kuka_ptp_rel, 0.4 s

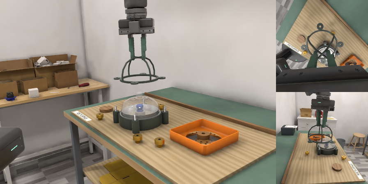R joints -33 35 71 0 74 -50, 545 243 208, 0 0 -100, 99 -11 0, 26. Torso joints 413. Camera 616 -608 298, -9 97 -24, 100 8 -5

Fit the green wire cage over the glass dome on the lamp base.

PTP_REL {A1 8.51, A2 -2.74, A3 5.78, A4 0.00, A5 -3.02, A6 -8.51}
GRIP(0.0)
